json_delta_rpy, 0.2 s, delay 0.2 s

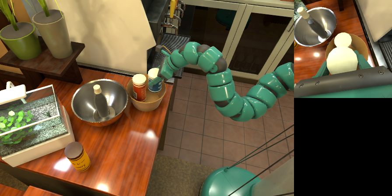R 716 -143 184, 62 1 -79, 1 -100 0, 67. Camera 575 499 824, 16 -62 -77, -97 -26 0

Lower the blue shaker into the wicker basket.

{"arm": {"position": {"x": 3.7, "y": -2.6, "z": -33.1}, "grip": 0.51}}
